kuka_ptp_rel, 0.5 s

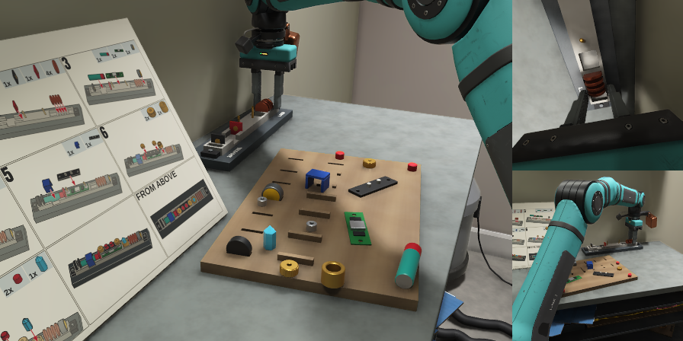R joints 29 37 63 0 80 44, 892 -453 46, 0 0 -100, 95 30 0, 35. Camera 218 395 358, 58 -71 -40, -77 -64 1

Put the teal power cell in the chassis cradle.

PTP_REL {A1 -0.32, A2 -5.13, A3 4.22, A4 0.00, A5 0.88, A6 0.32}
